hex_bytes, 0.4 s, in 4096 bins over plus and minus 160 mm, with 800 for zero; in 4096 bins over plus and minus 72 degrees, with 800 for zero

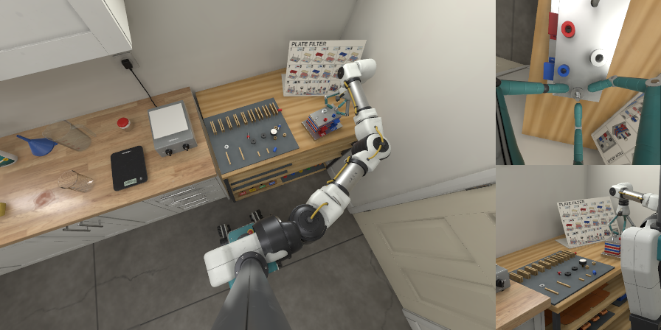R 491 893 669, 0 100 0, -14 0 99, 38, tips 0 -25 167, 22 13 168, -22 13 168. Base. Camera 973, -1 93 36, 100 1 0

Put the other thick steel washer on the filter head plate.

91D7D264280480272DC89800800800800800800800800800800800800
